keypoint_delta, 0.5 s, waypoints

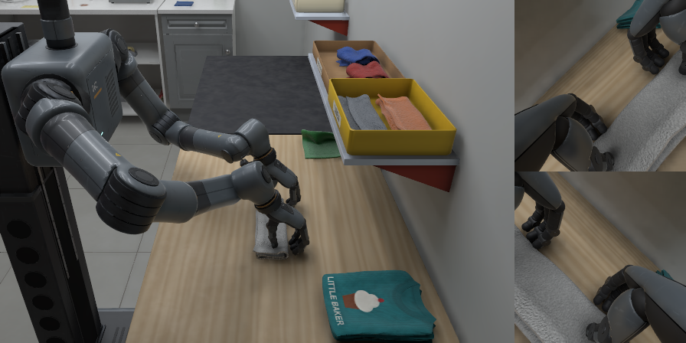R 71 761 923, -11 99 -2, 98 11 14, 29, tips 17 24 124, 26 70 125, 6 70 125, -15 70 121. L 65 762 1090, -11 99 1, -98 -11 18, 29, tips 17 -24 123, 26 -70 125, 6 -69 124, -15 -70 121. Base. Camera 782, 0 51 86, 100 0 0

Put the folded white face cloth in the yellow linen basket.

R498505500510501501491499498t500510498i499495499m500497499r501493500 L499504500511501499490498502t500488498i499507498m500504498r501507500 B500500500
